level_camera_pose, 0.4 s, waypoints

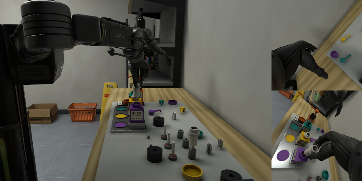R 6 159 756, 1 100 0, 35 0 94, 18, tips 12 23 104, 20 55 105, 5 54 105, -9 36 47, -19 35 43. L 145 125 1130, 1 100 0, -98 0 19, 81, tips 13 10 103, 18 -89 104, 3 -90 105, -11 -90 102, -24 -88 86. Base. Camera 1217, 0 24 97, 100 0 0
R502540439501600500535500594018t500500500i500500500m500500500r500500500l500500500 L536531533501600500402500519081t500500500i500500500m500500500r500500500l500500500 B500500500

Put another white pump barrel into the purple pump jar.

R501547439501600500535500594004t501509498i499494499m500497499l500500501
